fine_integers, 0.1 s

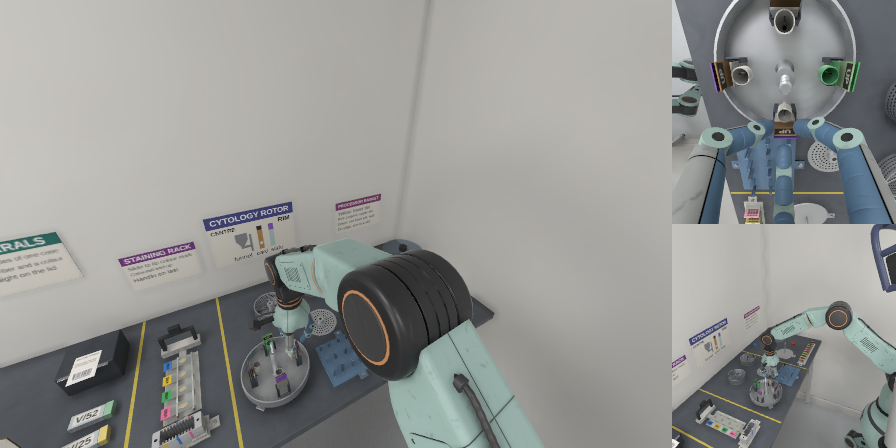R 509 273 111, 0 0 -100, 99 -12 0, 25, tips 0 -20 147, 18 10 147, -18 10 147. Base. Head -5 30. Camera 64 202 720, 87 -8 -49, -9 -100 0
50870,27342,11054,-23530,-20800,18,2481,0,-2018,14663,1776,1021,14669,-1774,1037,14650,0,0,0,-880,5168

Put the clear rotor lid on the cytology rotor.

50870,27342,11354,-23531,-20800,18,2477,0,-2029,14663,1772,956,14685,-1819,1049,14647,0,0,0,-880,5168
